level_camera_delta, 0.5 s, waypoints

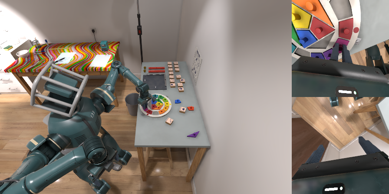R -197 684 250, 0 100 0, 53 0 85, 110. L -46 935 835, 0 100 -1, -69 -1 -72, 12. Base. Camera 967, -3 70 71, 100 4 0

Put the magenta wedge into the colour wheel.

R500500500 L500500500500500500516 B500500500
